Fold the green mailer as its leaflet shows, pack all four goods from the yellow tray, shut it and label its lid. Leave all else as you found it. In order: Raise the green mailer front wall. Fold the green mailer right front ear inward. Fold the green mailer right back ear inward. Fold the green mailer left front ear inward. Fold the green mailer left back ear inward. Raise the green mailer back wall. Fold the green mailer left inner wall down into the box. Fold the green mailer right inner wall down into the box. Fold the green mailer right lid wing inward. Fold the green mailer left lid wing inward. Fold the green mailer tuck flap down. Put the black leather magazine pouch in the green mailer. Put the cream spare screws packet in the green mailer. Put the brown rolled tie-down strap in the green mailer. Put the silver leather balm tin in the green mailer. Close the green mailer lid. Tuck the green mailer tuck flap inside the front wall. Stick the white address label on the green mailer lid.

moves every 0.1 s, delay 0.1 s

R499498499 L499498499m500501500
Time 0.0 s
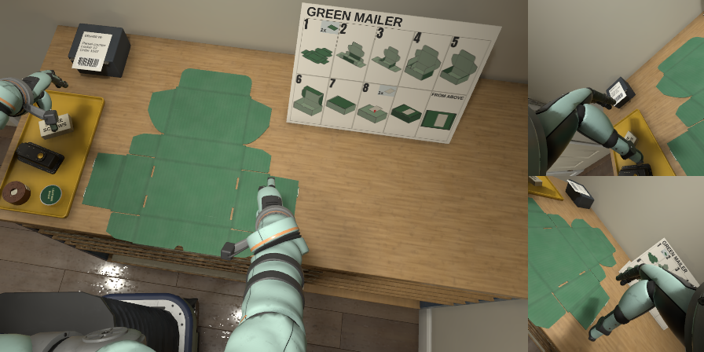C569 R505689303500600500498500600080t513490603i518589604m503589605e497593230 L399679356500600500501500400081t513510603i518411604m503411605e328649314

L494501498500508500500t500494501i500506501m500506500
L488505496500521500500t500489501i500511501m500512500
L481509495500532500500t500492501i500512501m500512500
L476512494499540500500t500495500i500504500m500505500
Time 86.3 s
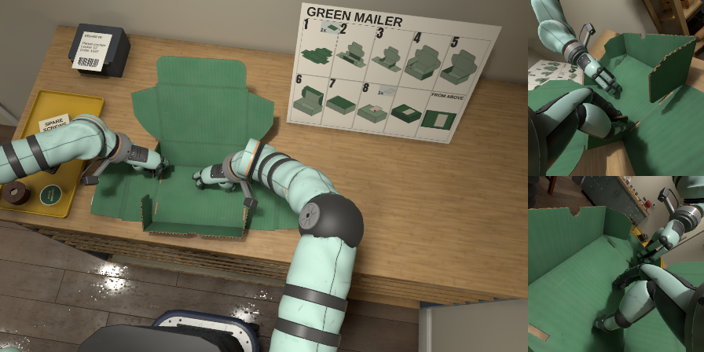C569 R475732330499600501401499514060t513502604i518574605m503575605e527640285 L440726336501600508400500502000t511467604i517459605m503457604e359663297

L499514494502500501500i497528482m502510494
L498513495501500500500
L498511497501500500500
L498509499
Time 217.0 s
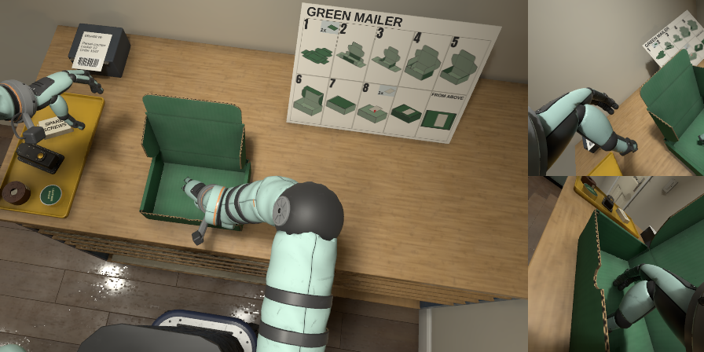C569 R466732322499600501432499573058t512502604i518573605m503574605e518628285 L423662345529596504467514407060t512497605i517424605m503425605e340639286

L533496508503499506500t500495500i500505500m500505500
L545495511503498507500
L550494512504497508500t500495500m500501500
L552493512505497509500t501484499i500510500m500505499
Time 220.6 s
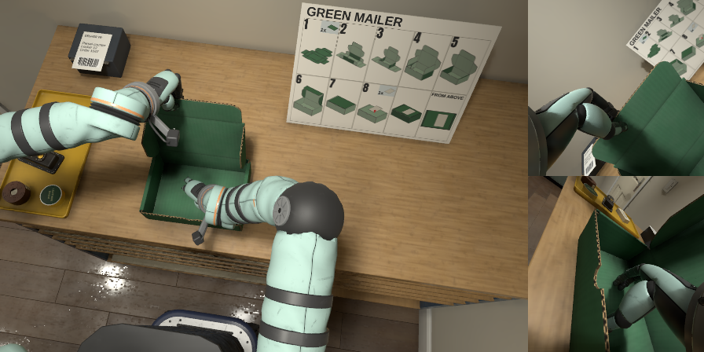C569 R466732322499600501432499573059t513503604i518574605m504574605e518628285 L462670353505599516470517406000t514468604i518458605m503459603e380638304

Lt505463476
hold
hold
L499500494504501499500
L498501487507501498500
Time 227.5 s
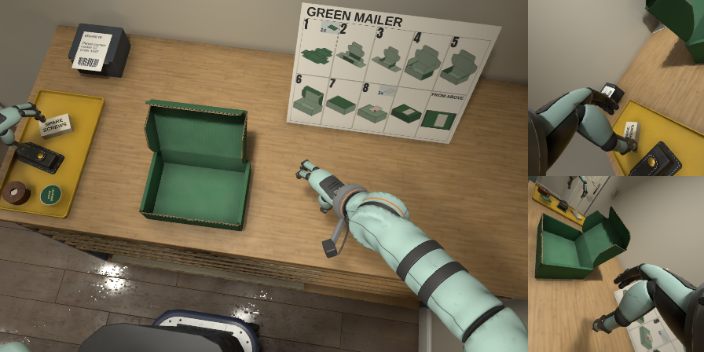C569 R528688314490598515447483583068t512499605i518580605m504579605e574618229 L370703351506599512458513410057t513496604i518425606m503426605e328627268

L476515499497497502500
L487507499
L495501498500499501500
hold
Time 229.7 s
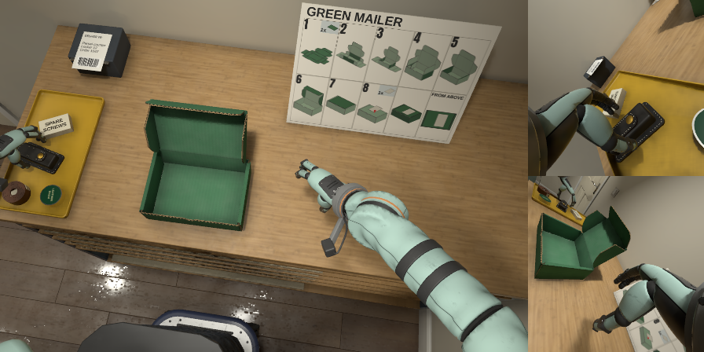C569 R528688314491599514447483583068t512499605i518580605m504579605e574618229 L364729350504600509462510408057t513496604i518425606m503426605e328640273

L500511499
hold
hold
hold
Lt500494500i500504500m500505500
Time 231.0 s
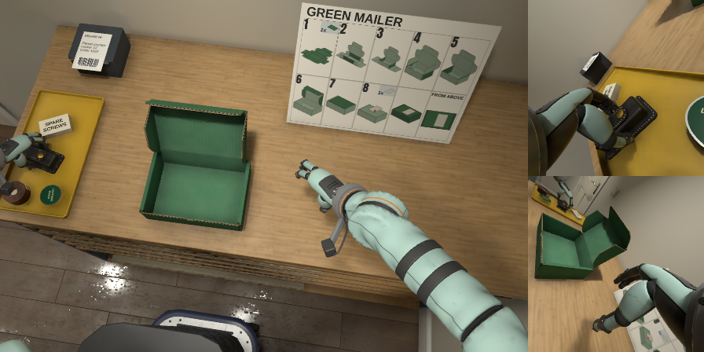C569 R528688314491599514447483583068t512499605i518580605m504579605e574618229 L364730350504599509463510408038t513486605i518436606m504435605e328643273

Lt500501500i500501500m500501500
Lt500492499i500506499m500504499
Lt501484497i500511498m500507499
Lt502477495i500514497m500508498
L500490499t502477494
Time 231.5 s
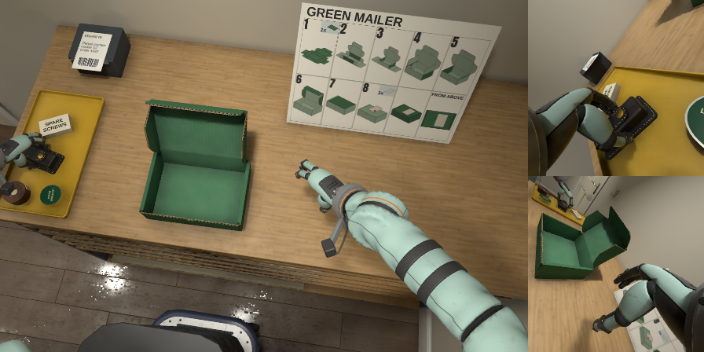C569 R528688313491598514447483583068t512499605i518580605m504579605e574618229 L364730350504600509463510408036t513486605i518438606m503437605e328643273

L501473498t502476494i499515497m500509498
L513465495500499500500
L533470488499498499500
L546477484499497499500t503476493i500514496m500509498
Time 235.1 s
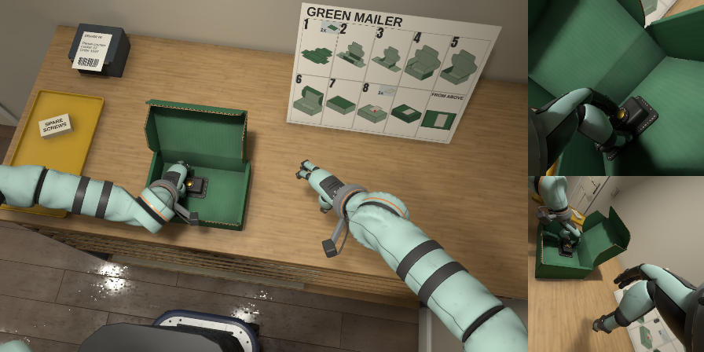C569 R528688313490598514447483583068t512499605i518580605m504579605e574618229 L456730332501599511486511402036t513485605i518437606m503437606e384659305

Lt500502500i500498499m500498500
Lt500503500i500498500m500497500
Lt500506500i500495500m500495500
Lt500506500i500496500m500496499
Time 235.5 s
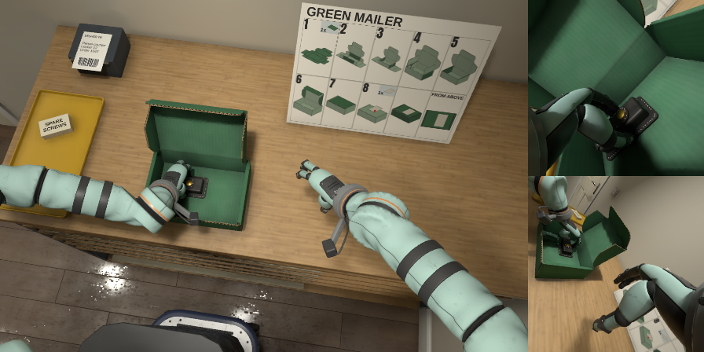C569 R528689313490598514447483583068t512499605i518580605m504579605e574618229 L456731332501599511486511402041t513488605i518435606m503434606e384659305

Lt500504500
Lt499502500
hold
Lt500499500
L499490496t500498500
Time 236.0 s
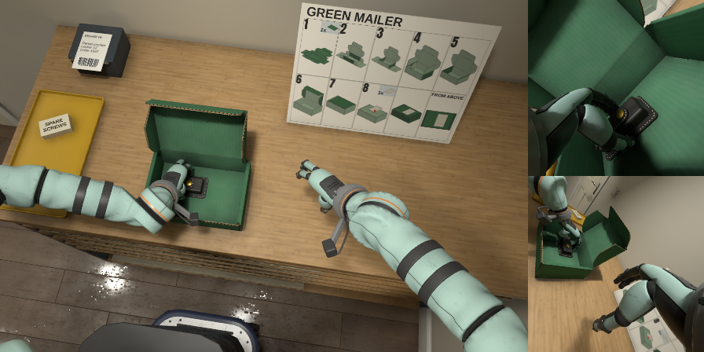C569 R528689313490598514447483583068t512499605i518580605m504579605e574618229 L456730332501599511486511402047t513491605i518432605m503432605e384659305

L498476489
L495465480
L494460470e494472501
L483461474499498499500e486470498
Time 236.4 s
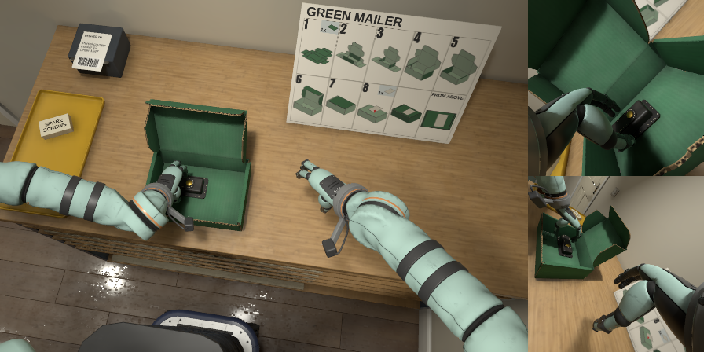C569 R528688313490598514447483583068t512499605i518580605m504579605e574618229 L454715322502599512487512402046t513490605i518432605m503432605e381650305

L464469489497495499500
L451477505497492499500
L446485516498490499500
L446491523499490499500
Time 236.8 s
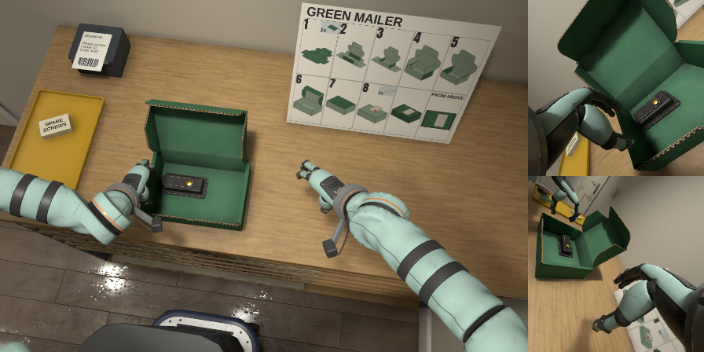C569 R528688313490598514447483583068t512499605i518580605m504579605e574618229 L436707325503600509497509400046t513490605i518432605m503432605e363641300

L449496528500490499500
L452498531501490500500
L454499534502490500500e477497485
L455500536502491500500e482496487
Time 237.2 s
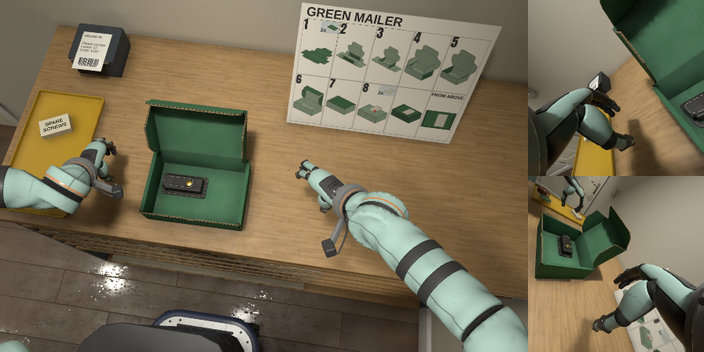C569 R528688313490598514447483583068t512499605i518580605m504579605e574618229 L414707339503599510512510401046t513490605i518432605m503432605e348640292

L455501536501492501500
L454501536501492501500
L454500535501492501500
L454499533501493501500
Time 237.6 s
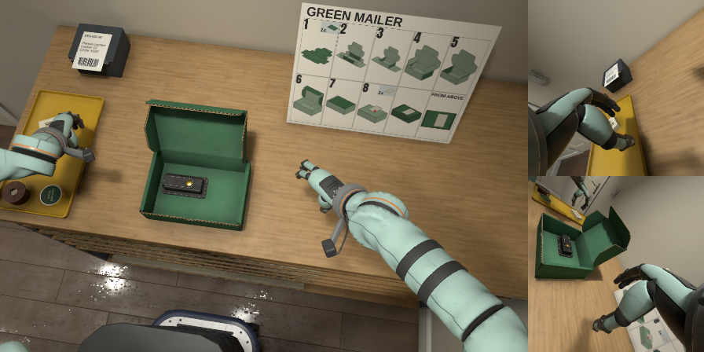C569 R528688313490598514447483583068t512499605i518580605m504579605e574618229 L394708356500599511524510404046t513490605i518432605m503432605e342640288

L453497532501494502500
L457496529500495502500
L465496523500495502500
L476496515
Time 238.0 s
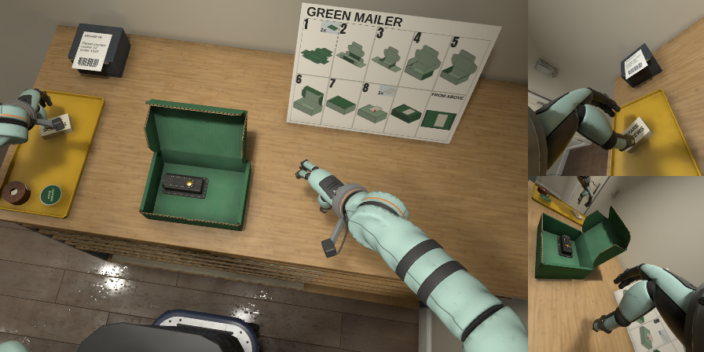C569 R528688313491599514447483583068t512499605i518580605m504579605e574618229 L374707370497599510532511406046t513490605i518432605m503432605e340641286

L487497507500499501500
L495498502500499500500
hold
hold
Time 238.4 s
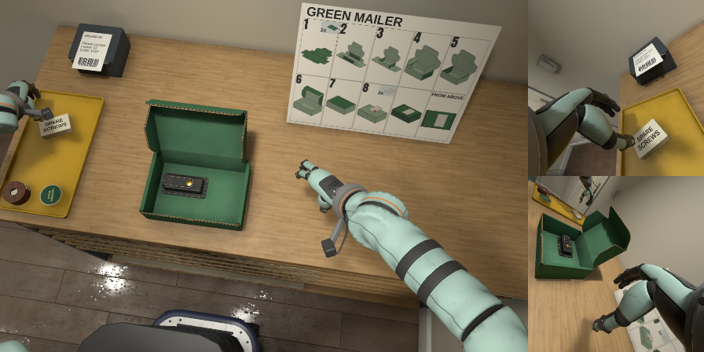C569 R528688313491599514447483583068t512499605i518580605m504579605e574618229 L372706371497599510533510406046t513490605i518432605m503432605e340641286

L500508499t500503500i500497500m500497500e504502504
L499519500t500508500i500492500m500492500
L499525500500501500500
L499528499
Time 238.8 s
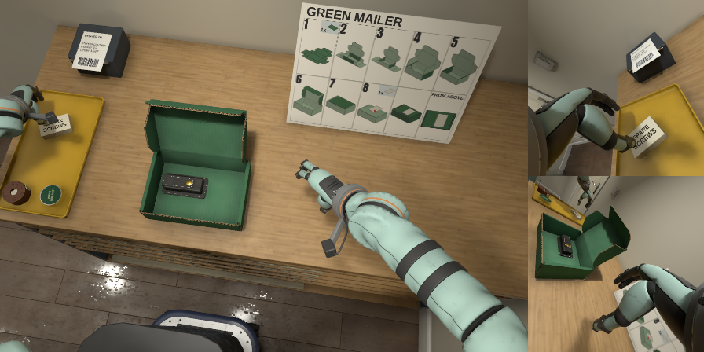C569 R528688314490598514447483583068t512499605i518580605m504579605e574618229 L372716371497599510532510406059t513496605i518425605m503425605e341644288

L499529499
L500529499
L499526499
L500521499
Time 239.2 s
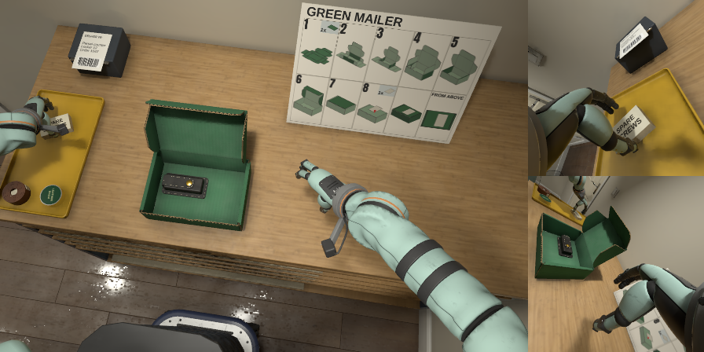C569 R528688313491599514447483583068t512499605i518580605m504579605e574618229 L371728371497599510532510406061t513498605i518424605m503424605e343652289

L500511499
hold
hold
hold
hold
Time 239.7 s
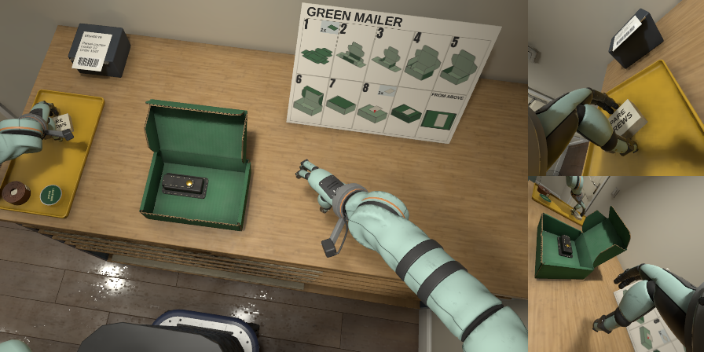C569 R528688313490599514447483583068t512499605i518580605m504579605e574618229 L371731372497599510532510406061t513498605i518424605m503424605e344654290

hold
hold
L499498499
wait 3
Lt500495500i500505500m500505500
hold
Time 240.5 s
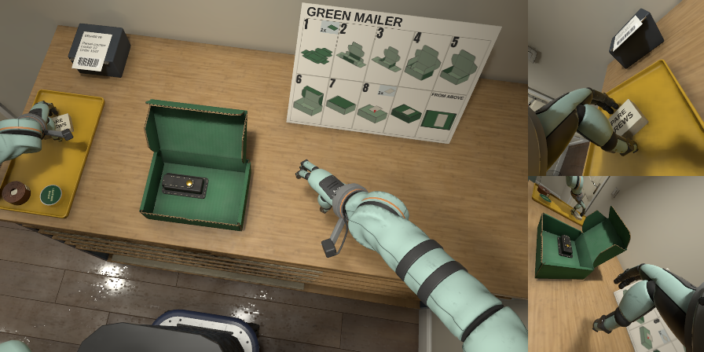C569 R528688313490598514447483583068t512499605i518580605m504579605e574618229 L371731372497599510532510406057t513496605i518426605m503426605e344654290

Li500505500m500505500
Lt500496500i500505500m500505500
Lt500496500i500505500m500505500
Lt500496500i500505500m500505500
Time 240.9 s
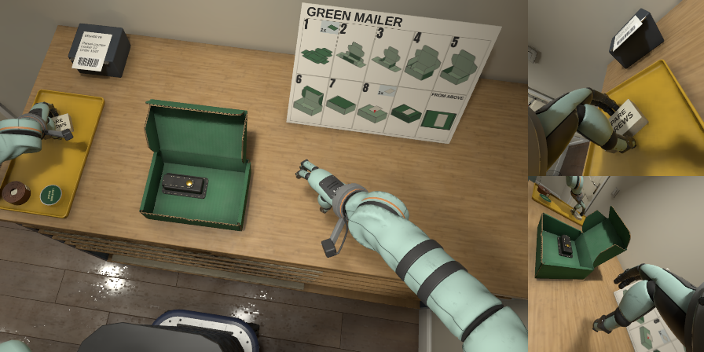C569 R528688313490599514447483583068t512499605i518580605m504579605e574618229 L371731372497599510532510406047t513491605i518432605m503431605e344654290

Lt500496500i500505500m500505500
Lt500496500i500505500m500505500
Lt500499500i500501500m501500500
Lt500491499i500505499m500501499
Lt501482497i499510498m500504499
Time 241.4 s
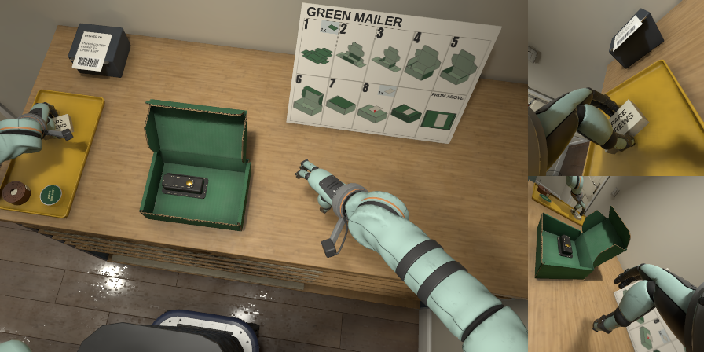C569 R528688313490599514447483583068t512499605i518580605m504579605e574618229 L371731372497599510532510406042t513490605i518435605m504434605e344654290

Lt501477495i499513497m500507498
Lt502479496
Lt502477495i500516497m500509498
hold
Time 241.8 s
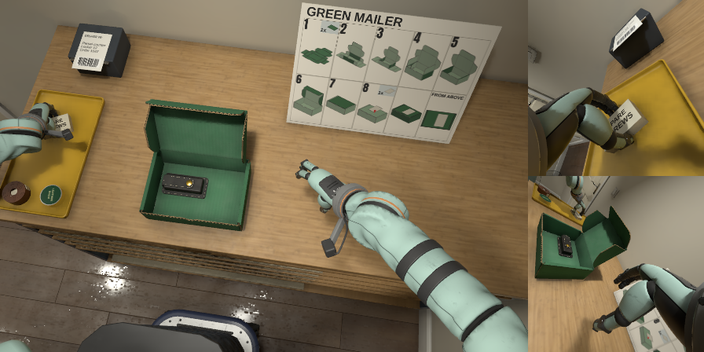C569 R528688313490599514447483583068t512499605i518580605m504579605e574618229 L371731372497599510532510406039t513488604i518436605m503435605e344654290

hold
L501481498
L505465496500501501500e496478497
L519466486500502500500
L535474475499503499500
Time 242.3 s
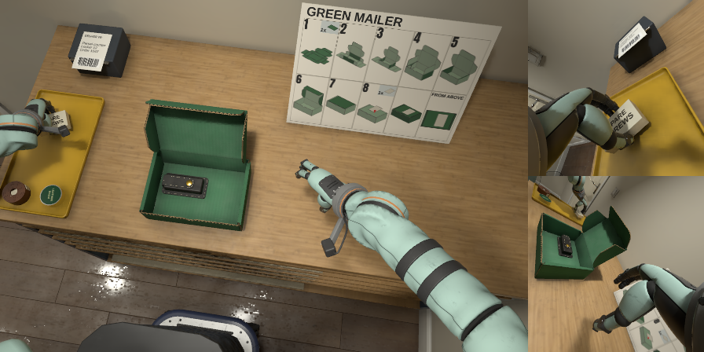C569 R528688314491599514447483583068t512499605i518580605m504579605e574618229 L375720369497599510531511405039t513488604i518436605m503436605e342647288

L542480469499504500500
L545485467500504500500
L546488466500504500500e509493507
L546488465500505500500
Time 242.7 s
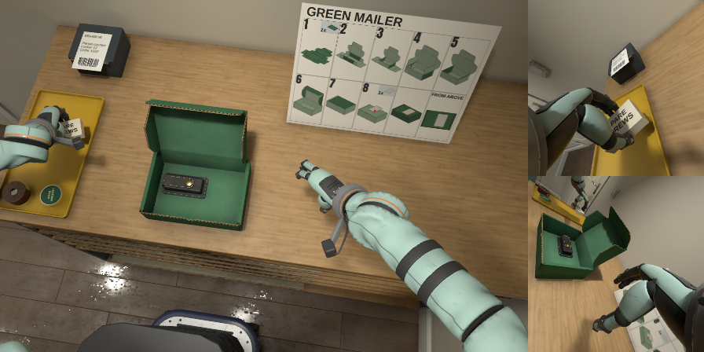C569 R528688313490599514447483583068t512499605i518580605m504579605e574618229 L394713355497599511525511404039t513488604i518436605m503436605e343643289

L545488464501505500500
L546488464502505500500
L546489465502505500500
L547490466502505501500e530498518
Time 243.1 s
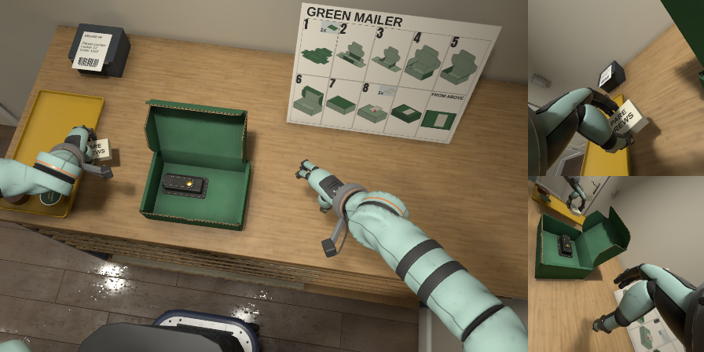C569 R528688313490599514447483583068t512499605i518580605m504579605e574618229 L414709339498599514518514403039t513488604i518436605m503436605e351642294

L548491467503506501500e536497519
L549493469502506501500e542499519
L550495472501507501500e546500517
L551496475501507501500
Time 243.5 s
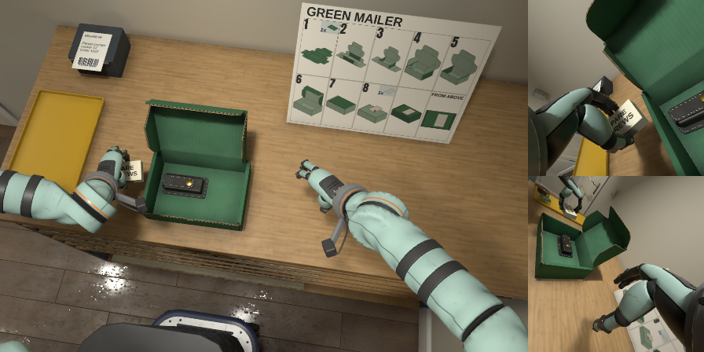C569 R528689313490599514447483583068t512499605i518580605m504579605e574618229 L436706326498598518508518402039t513488604i518436605m503436605e369641302

L552497479500508500500
L553500482499509500500
L554501487497509500500
L554503492496509499500
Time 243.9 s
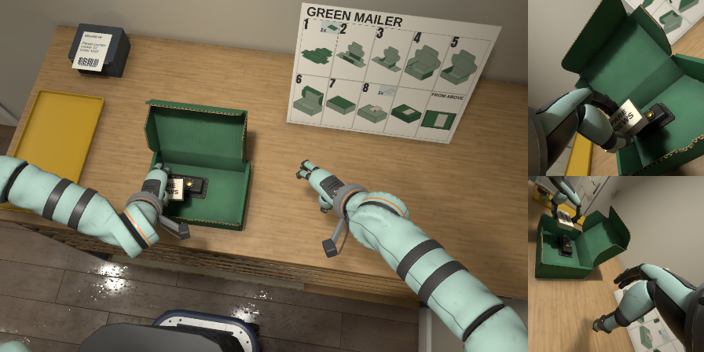C569 R528689313490599514447483583068t512499605i518580605m504579605e574618229 L461706319498599516495516401039t513488604i518436605m503436605e391643305

L547504496495508499500
L536506500496507499500
L520514502498504498500
L507522504499502498500
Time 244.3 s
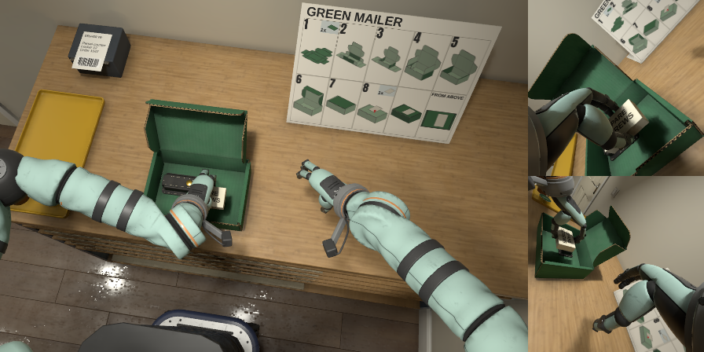C569 R528689313490598514447483583068t512499605i518580605m504579605e574618229 L477711318500599511486511402039t513488604i518436605m503436605e403649304

L501529508
L501533511
L501530513
L501523515
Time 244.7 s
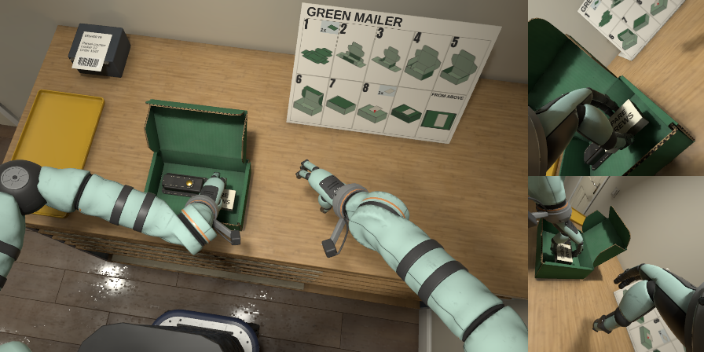C569 R528688313490598514447483583068t512499605i518580605m504579605e574618229 L479725322501599510486510402039t513488604i518436605m503436605e404660303

L500516514
L499511512
L499507508
L499504505
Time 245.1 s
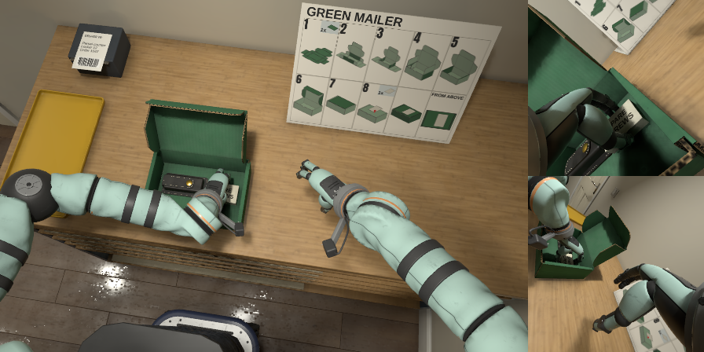C569 R528688313490598514447483583068t512499605i518580605m504579605e574618229 L479731328501599510485510402039t513488604i518436605m503436605e405664302

hold
hold
hold
L499499500
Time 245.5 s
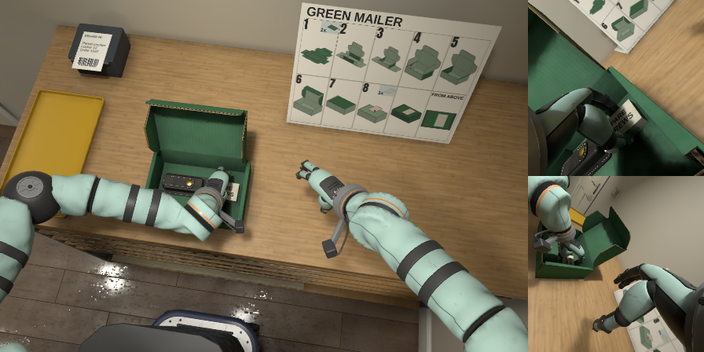C569 R528688313490598514447483583068t512499605i518580605m504579605e574618229 L480731328501599510485510402039t513488604i518437605m503436605e405664302

hold
hold
hold
Lt502480496i499512497m500506499
Lt501492499i500505499m500503500
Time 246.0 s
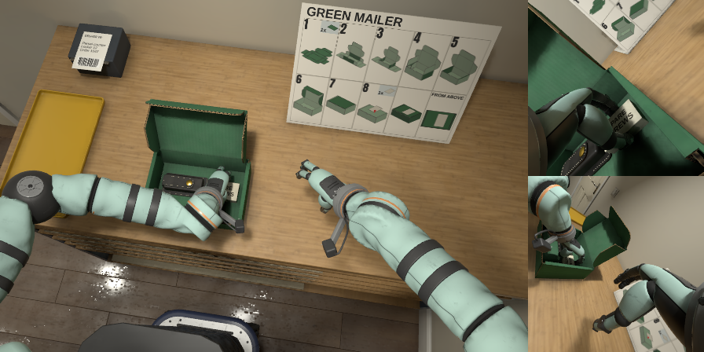C569 R528688313490598514447483583068t512499605i518580605m504579605e574618229 L480731328501599510485510402040t513488604i518436605m503436605e405664302

Lt500501500i500499500m500499500
Lt500501500
Lt500501500i500498500m500498500
Lt500501500i500498500m500498500
Lt500504500i500495500m500496500
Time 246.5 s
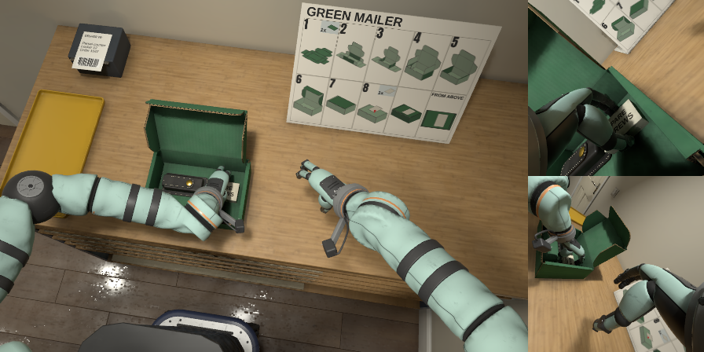C569 R528689313490598514447483583068t512499605i518580605m504579605e574618229 L480731328501599510485510402045t513491604i518434605m503434605e405664302

Lt500506500i500493500m500493500
Lt500504500
Lt500501500
hold
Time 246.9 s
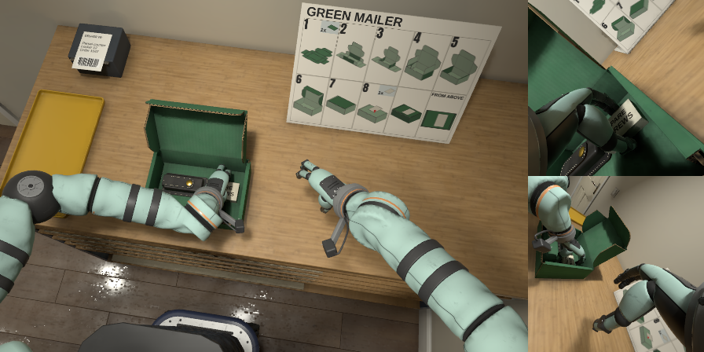C569 R528688313490598514447483583068t512499605i518580605m504579605e574618229 L480731328501599510485510402056t512495604i518427605m503427605e405664302

hold
L499497499
L498487494
L497474488
L495465478
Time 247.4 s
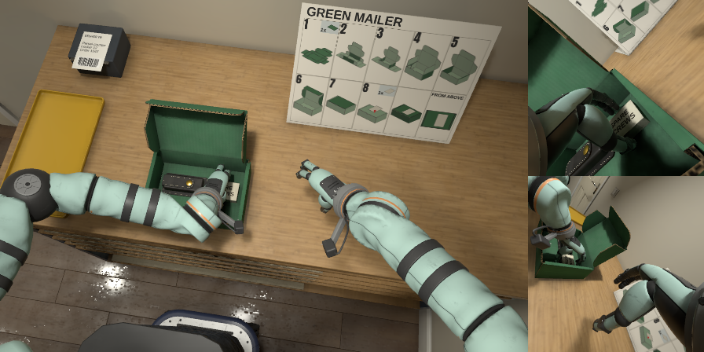C569 R528689314490598514447483583068t512499605i518580605m504579605e574618229 L479726326501599511485511402055t512495604i518427605m503427605e404661303

L492460469
L477465477496503499500e475475506
L459474491492507497500
L446483501491510495500
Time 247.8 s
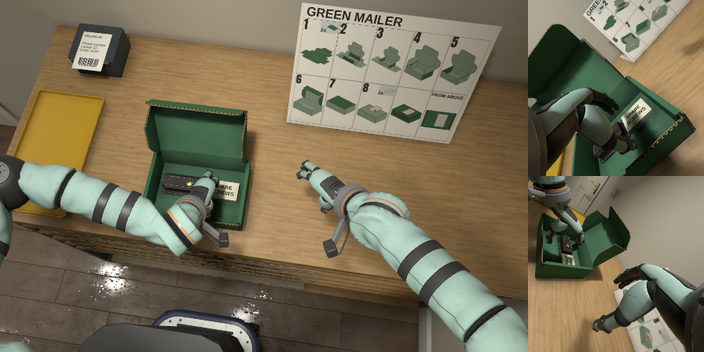C569 R528689313490598514447483583068t512499605i518580605m504579605e574618229 L467711317506600504478505402055t512495604i518427605m503427605e391651305

L441489505491511494500
L441492506492512495500
L441494505494512495500
L442496505496512495500
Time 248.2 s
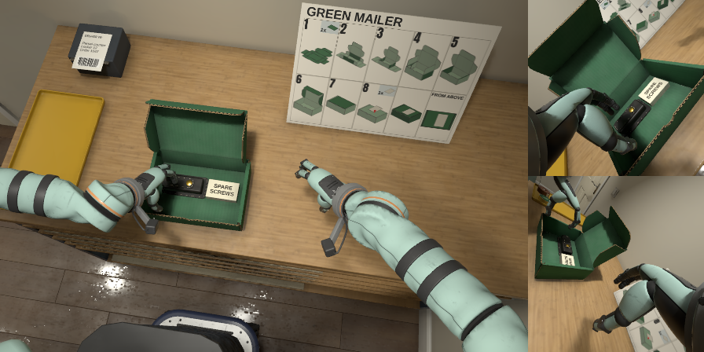C569 R528688313490598514447483583068t512499605i518580605m504579605e574618229 L441708320513599492461497408055t512495604i518427605m503427605e356650298

L442497505497513495500e442486461
L442497506498513496500
L441498506499512496500
L441499505500512497500
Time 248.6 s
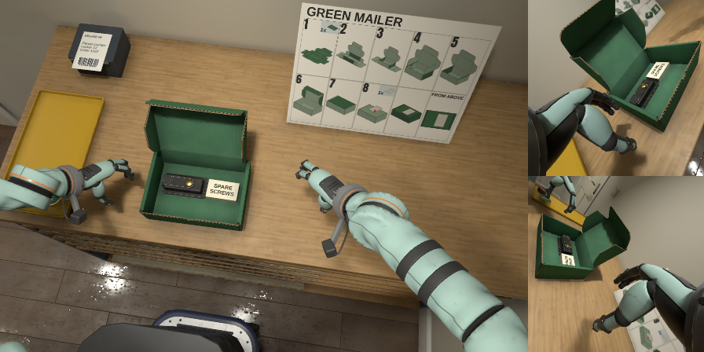C569 R528688313490598514447483583068t512499605i518580605m504579605e574618229 L419708322517598487446498416055t512495604i518427605m503427605e333643280

L442499505502512498500
L443500504503511498500
L443500504503511499500
L443500503505511502500
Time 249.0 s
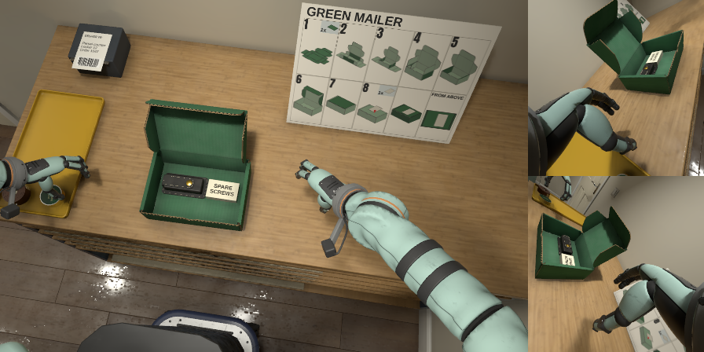C569 R528688313490598514447483583068t512499605i518580605m504579605e574618229 L390708325517598488431503428055t512495604i518427605m503427605e323638264

L443500502506510503500
L444499501506509504500
L445497501507508506500
L453496500507506507500
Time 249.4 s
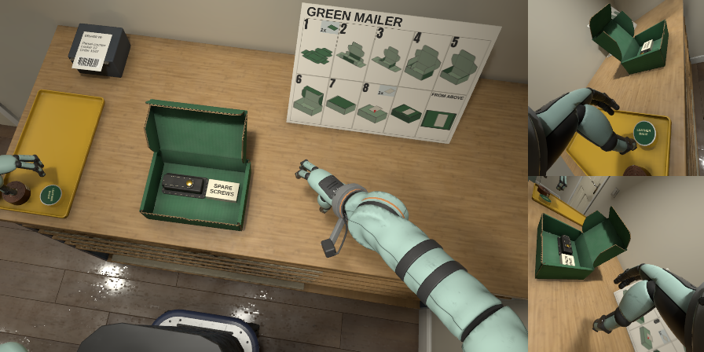C569 R527688313490598514447483583068t512499605i518580605m504579605e574618229 L365708326509600497422505438055t512495604i518427605m503427605e319635253

L463496498506504507500
L476497498504502506500
L489498499
L496499499
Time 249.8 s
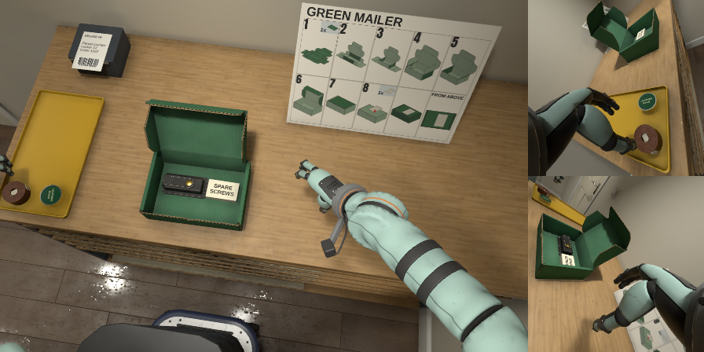C569 R528688313491599514447483583068t512499605i518580605m504579605e574618229 L356707326503600502420503440055t512495604i518427605m503427605e319632250

hold
hold
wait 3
L501498499501500500500
hold
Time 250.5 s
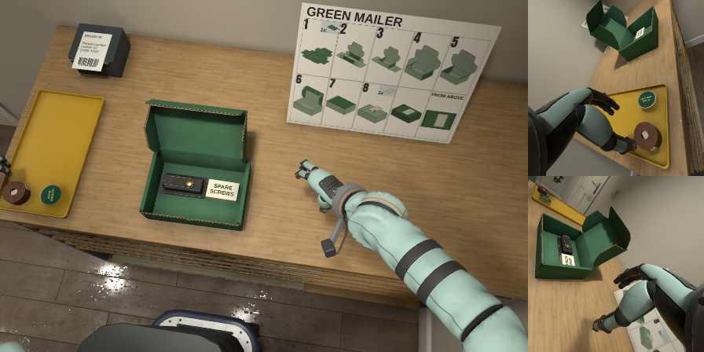C569 R528688313491599514447483583068t512499605i518580605m504579605e574618229 L356707326503600502420503440055t512495604i518427605m503427605e319632249

hold
L501508499t500504500i500496500m500496500
L501518499t500507500i500492500m500493500
L500523499
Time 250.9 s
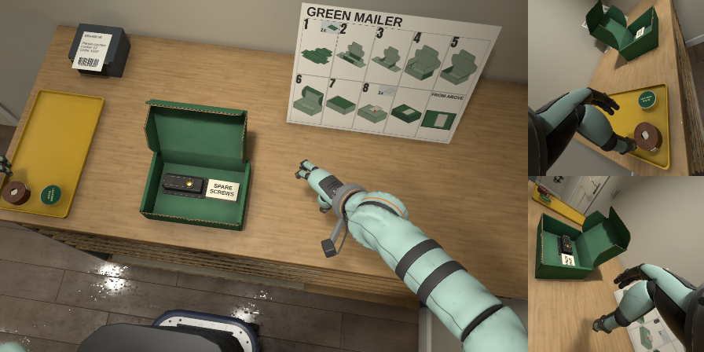C569 R528688313491598514447483583068t512499605i518580605m504579605e574618229 L356710326503600503420504440059t512497604i518425605m503425605e319634251

L500527499
L501528499
L501527499500499500500
L500524499
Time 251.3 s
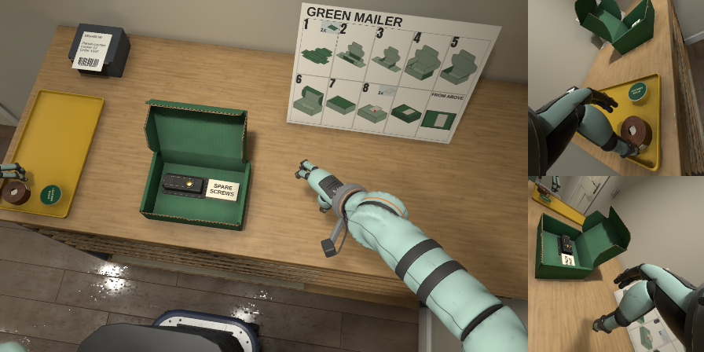C569 R528688313491599514447483583068t512499605i518580605m504579605e574618229 L356724326503600502420504440070t512502604i518419605m503420605e319641255

L500519499e503509509
L501510499e502505507
hold
hold
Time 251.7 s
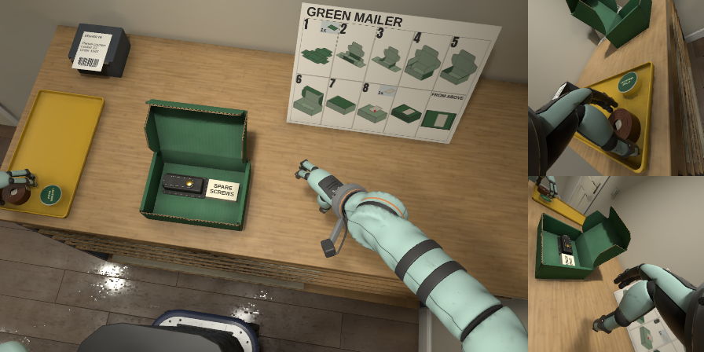C569 R528688313491599514447483583068t512499605i518580605m504579605e574618229 L356730326503600502420504440070t512502604i518419605m503420605e319644257

hold
Lt500494500i500505500m500505500
hold
Li500505500m500505500
Lt500495500i500505500m500505500
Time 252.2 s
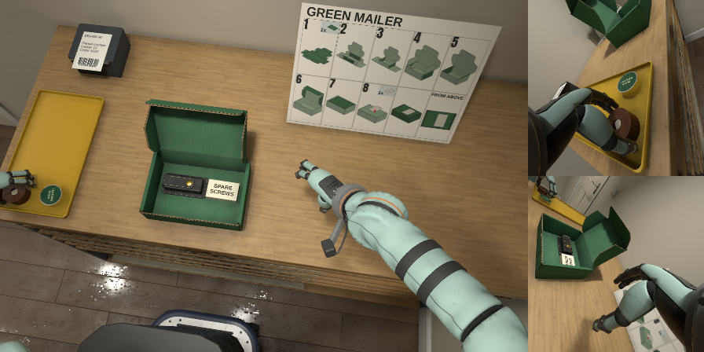C569 R528688313491599514447483583068t512499605i518580605m504579605e574618229 L356730326503600502420504440060t513497604i518424605m503425605e319644257

Lt500495500i500505500m500505500
Lt500495500i500505500m500505500
Lt501500500i500505500m500505500
Lt500496500i500502500m500501500
